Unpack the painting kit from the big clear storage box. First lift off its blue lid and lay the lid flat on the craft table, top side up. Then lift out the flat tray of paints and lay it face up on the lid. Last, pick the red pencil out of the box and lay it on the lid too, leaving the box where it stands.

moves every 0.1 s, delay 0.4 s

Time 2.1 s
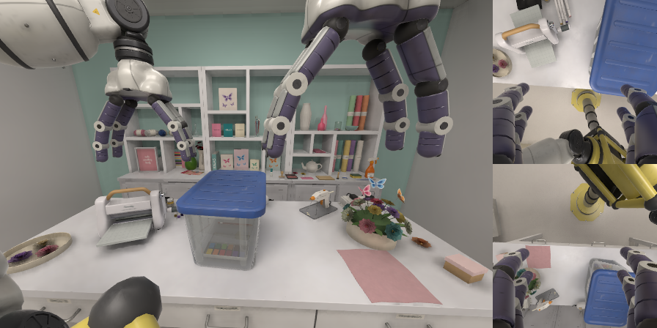C514 R541512318500600500400500498202t529383735i529616735m471616735r471384735e577464212 L429527371500600500600500502202t529617735i529383735m471383735r471617735e341488306

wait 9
R499501501 L501500501
R497503507503499503500 L505503504500500499500
R493507514507497505500 L510506510500501498500
R489513524513495509500 L517511517500502497500
R484519533518494513500 L523514522500503496500
R481522540521493516500 L528516527500503495500
R479524544524492519500 L531517529500503494500e509503525
R478524545525492520500 L531519530500503493500e509504525
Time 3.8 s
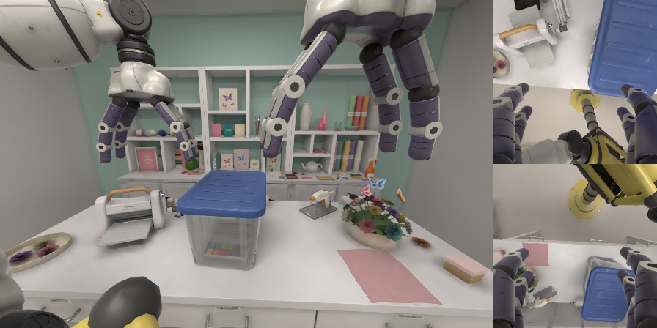C514 R539513321497600504400497496202t529383735i529616735m471616735r471384735e580465211 L431528373501600500600499501202t529617735i529383735m471383735r471617735e342488308

R478525545526492520500 L531520530500503493500
R478525546526492520500 L531519530501503493500
R477526546526492520500 L532519531501503492500
R478527547526491521500e558546521 L533519531501503492500
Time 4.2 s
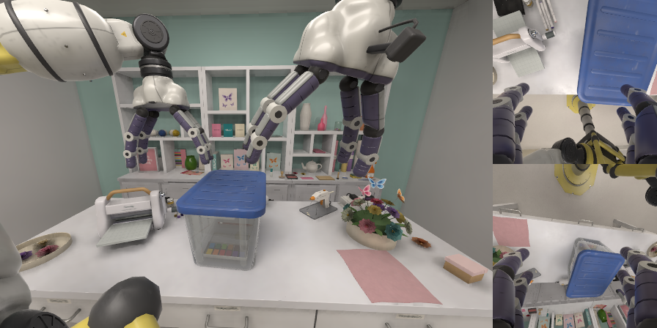C514 R532521335481595524402484486202t529383735i529616735m471616735r471384735e595467208 L440533381506600499600494498202t529617735i529383735m471383735r471617735e346488318

R478525545526492520500e551552528 L531518530501502493500
R481524540523493518500e545558534 L527516527502502493500
R483522535520494516500e539563537 L524514523502502494500
R488515527515496513500e531557532 L518511518501501495500
